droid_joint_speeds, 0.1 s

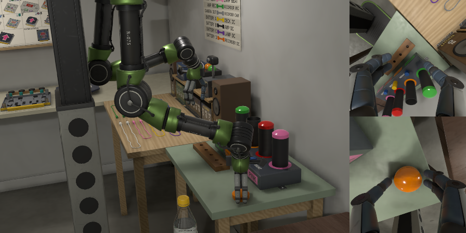R joints 20 -11 84 41 -76 80, 374 -254 22, 0 0 -100, -38 -93 0, 67, tips 0 -43 145, 12 41 147, -12 41 147. L joints -8 -19 125 -27 -77 -137, 388 227 227, 0 0 -100, 81 59 0, 67, tips 0 43 146, 12 -41 146, -12 -41 146. Torso joints 815. Base. Camera -149 -1471 713, 24 92 -30, 96 -27 -6

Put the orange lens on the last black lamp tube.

[0.00, 0.00, 0.00, 0.00, 0.00, 0.00, 0.52, 0.000, 0.046, 0.000, 0.000, -0.053, 0.000, 0.000, -0.053, 0.000, 0.00, 0.00, 0.00, 0.00, 0.00, 0.00, 0.47, 0.000, 0.000, 0.000, 0.000, 0.000, 0.000, 0.000, 0.000, 0.000, 0.000, 0.000, 0.000, 0.00]
